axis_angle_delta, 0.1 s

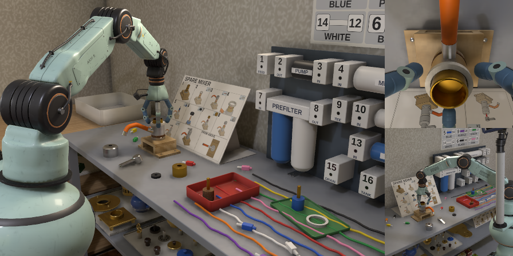R 547 319 122, 0 0 -100, 57 82 0, 67, tips 0 -42 147, 36 21 147, -36 21 147. Base. Camera -345 -907 547, 63 72 -29, 75 -66 -1

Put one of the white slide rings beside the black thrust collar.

position: -0.1 0.0 0.1; gripper: 6.1; thumb: 0.0 0.2 0.0; index: -0.2 -0.1 0.0; middle: 0.2 -0.1 0.0
base: 0.0 0.0 0.0
